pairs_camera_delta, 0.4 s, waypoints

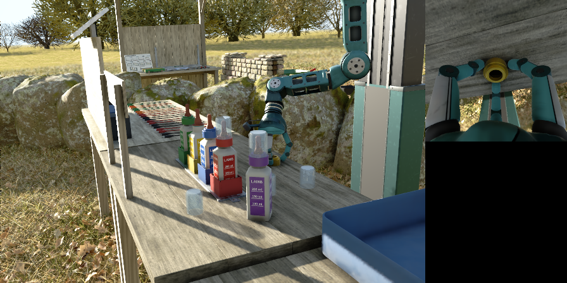R 210 57 1395, 5 96 27, 37 -27 89, 51, tips 0 -34 153, 30 17 153, -29 17 153. Base. Camera 1250, -5 -96 -26

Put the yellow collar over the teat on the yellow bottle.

position x=+0 y=+4 z=+1 grip=-22 thumb thumb_x=+0 thumb_y=+11 thumb_z=-3 index index_x=-14 index_y=-8 index_z=-4 middle middle_x=+14 middle_y=-8 middle_z=-4
